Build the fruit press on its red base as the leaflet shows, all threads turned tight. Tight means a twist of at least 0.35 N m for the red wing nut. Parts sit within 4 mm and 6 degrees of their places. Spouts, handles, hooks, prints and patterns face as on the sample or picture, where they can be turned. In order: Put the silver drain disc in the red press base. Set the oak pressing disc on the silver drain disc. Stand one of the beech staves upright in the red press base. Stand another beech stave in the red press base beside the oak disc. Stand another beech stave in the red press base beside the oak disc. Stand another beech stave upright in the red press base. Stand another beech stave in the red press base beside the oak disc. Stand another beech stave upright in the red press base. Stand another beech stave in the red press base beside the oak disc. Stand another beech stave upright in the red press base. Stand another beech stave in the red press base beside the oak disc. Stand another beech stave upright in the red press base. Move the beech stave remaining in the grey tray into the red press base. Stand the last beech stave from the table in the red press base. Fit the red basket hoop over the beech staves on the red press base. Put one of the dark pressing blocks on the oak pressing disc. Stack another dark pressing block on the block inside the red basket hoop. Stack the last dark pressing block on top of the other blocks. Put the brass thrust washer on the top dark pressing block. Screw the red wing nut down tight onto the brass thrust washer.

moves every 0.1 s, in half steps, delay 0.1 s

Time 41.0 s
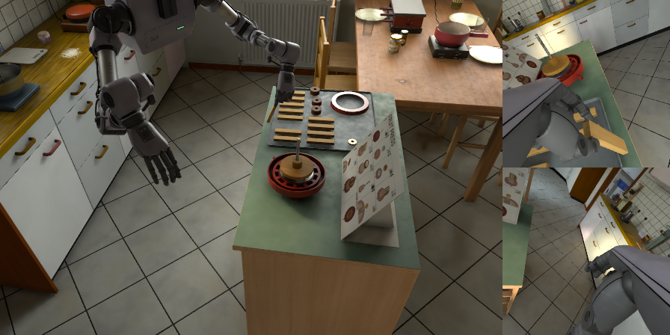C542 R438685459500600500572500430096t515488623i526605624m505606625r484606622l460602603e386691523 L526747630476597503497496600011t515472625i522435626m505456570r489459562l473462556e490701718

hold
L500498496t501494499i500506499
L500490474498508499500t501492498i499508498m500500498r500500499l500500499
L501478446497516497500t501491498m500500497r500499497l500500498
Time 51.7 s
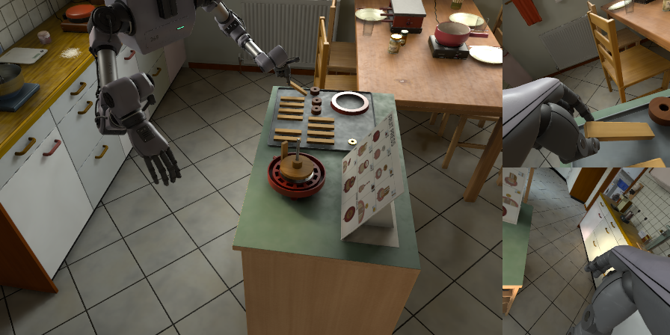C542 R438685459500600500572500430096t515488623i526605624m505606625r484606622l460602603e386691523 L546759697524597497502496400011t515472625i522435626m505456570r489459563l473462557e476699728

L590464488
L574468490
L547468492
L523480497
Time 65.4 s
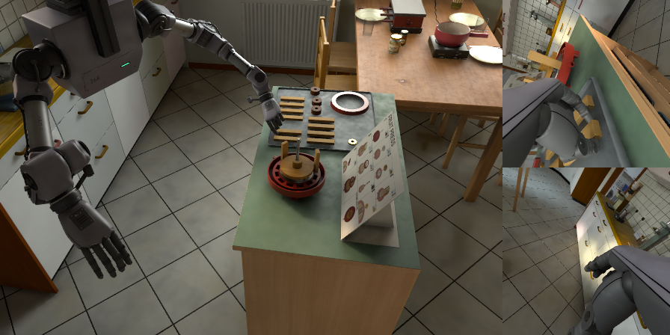C542 R419685389500600500578500438096t515488623i526605624m505606625r484606622l460602603e360691447 L527775617546588492501508600012t514473625i522435626m505456574r489460565l473462559e448683666

L500508504t501494499r500500498l500500498
L505484503m500500497
L512456502
L531426497
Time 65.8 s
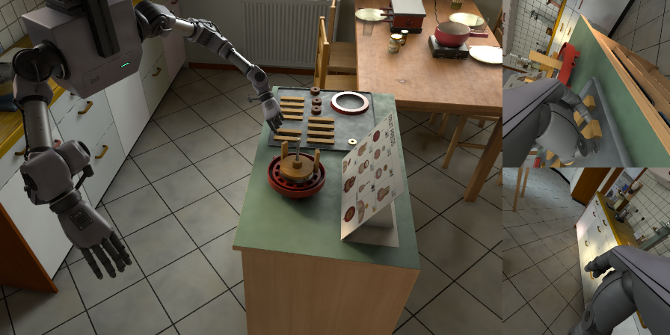C542 R419685389500600500578500438096t515488623i526605624m505606625r484606622l460602603e360691447 L527773617546589492501508600011t515472625i522435626m505456571r489460564l473462557e449682667

L545416493
L560422490
L573432488
L585450487
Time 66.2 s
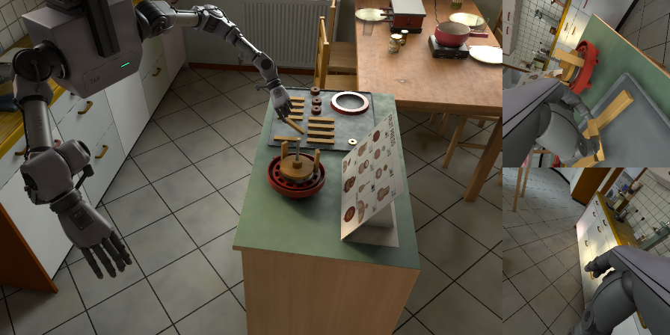C542 R419685389500600500578500438096t515488623i526605624m505606625r484606622l460602603e360691447 L538757616546589493501508600011t515472625i522435626m505456571r489460564l473462557e457668669

L588466489
L570470488
L548470492
L523480499
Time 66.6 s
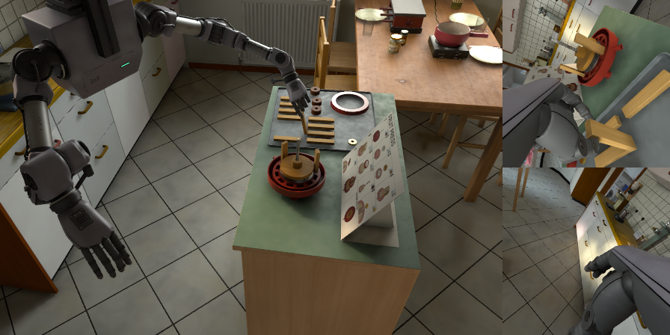C542 R419685389500600500578500438096t515488623i526605624m505606625r484606622l460602603e360691447 L554749613546589492501508600011t515472625i522435626m505456571r489460564l473462557e461678660

hold
L501500498
hold
hold
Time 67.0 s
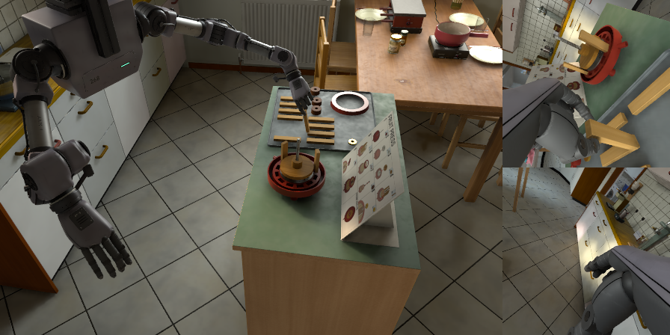C542 R419685389500600500578500438096t515488623i526605624m505606625r484606622l460602603e360691447 L556747613546589493501508600011t515472625i522435626m505456571r489460564l473462557e463678658

L511486481500496500500t500495499i499506498m500500499r500500499l500500499
L523470458499492502500t500493498i499509497m500500498r500500497l500499498
L535454432498486504500t501492498m500500497
L540444415498480504500m500500497r500500497l500500498
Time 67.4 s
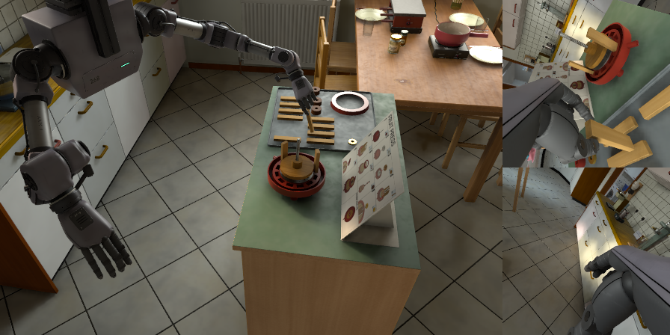C542 R419685389500600500578500438096t515488623i526605624m505606625r484606622l460602603e360691447 L559743607545589494497508600011t514472625i522436625m505456569r489460562l473462556e464680656

L541438404498474504500t502490498m500500497r500499497l500500498
L540436399498470504500i499508498m500500497
L535436398498466504500t502489497i499510497m500500497r500499498l500499498
L529438397498464504500t502488497i499512497r500499498l500499498
